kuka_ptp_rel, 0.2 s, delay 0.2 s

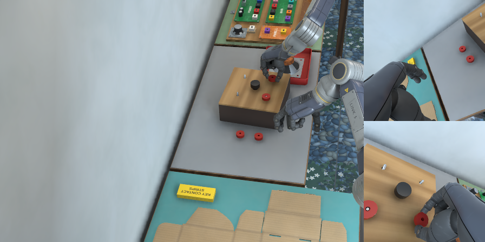R joints 37 94 -100 109 55 -86 104, 492 -154 100, 0 2 -100, 88 -47 -1, 11, tips 13 28 124, 15 64 125, 7 45 63, -10 43 56, -22 42 51. L joints 58 81 -67 130 63 -98 62, 401 184 192, 0 0 -100, -100 0 0, 84, tips 15 3 125, 24 -96 125, 7 -96 125, -10 -40 66, -21 -39 59. Torso joints 517. Base. Camera 424 1342 1288, 19 -71 -67, -98 -17 -10

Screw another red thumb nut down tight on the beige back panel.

R: PTP_REL {A1 -3.52, A2 2.13, A3 -2.22, A4 -4.41, A5 6.06, A6 -1.91, A7 7.97}
R: GRIP(0.0)
R: SET_thumb({thumb_x -0.5, thumb_y -5.5, thumb_z 1.4})
R: SET_index({index_x -0.6, index_y 5.2, index_z 2.0})
L: PTP_REL {A1 0.00, A2 0.01, A3 0.00, A4 0.06, A5 0.00, A6 -0.02, A7 0.06}
L: GRIP(83.9)
